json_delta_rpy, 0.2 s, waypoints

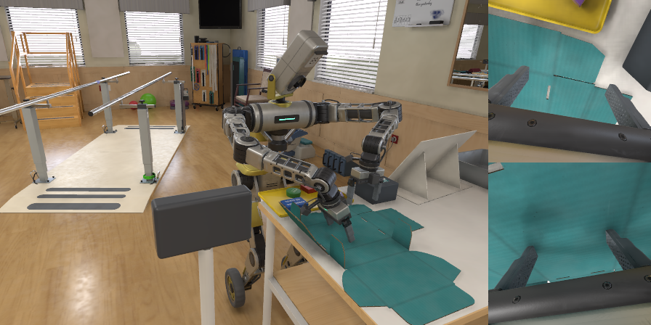R 577 -30 818, -1 41 -91, -100 -3 0, 99. L 477 135 854, 0 -4 -100, -3 100 -4, 110. Base. Camera 1340 -657 1399, -88 33 -35, 35 94 1

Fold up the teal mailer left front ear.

{"right": {"position": {"x": -0.3, "y": 0.3, "z": -10.7}, "rotation": {"roll": -0.3, "pitch": 0.0, "yaw": -0.1}, "grip": 0.89}, "left": {"position": {"x": 1.6, "y": -0.6, "z": -7.3}, "rotation": {"roll": -0.1, "pitch": 0.1, "yaw": -0.1}}, "base": {"forward": 0.0, "left": 0.1, "turn_left": 0.0}}
